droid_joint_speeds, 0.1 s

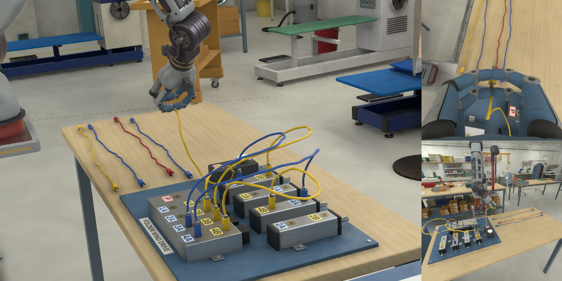R joints 16 37 116 41 52 -59, 625 3 210, -10 56 -82, 99 17 0, 0, tips 18 -4 131, 18 4 132, -18 7 131, -18 -8 131. Torso joints 567. Base. Camera 151 -1615 661, 32 89 -31, 93 -36 -7

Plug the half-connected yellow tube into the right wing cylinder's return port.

[0.36, -0.25, -0.27, -0.52, 0.39, 0.23, 1.00, 0.000, 0.000, 0.000, 0.000, 0.000, 0.000, 0.000, 0.000, 0.000, 0.000, 0.000, 0.000, 0.000, 0.000, 0.000, 0.00]
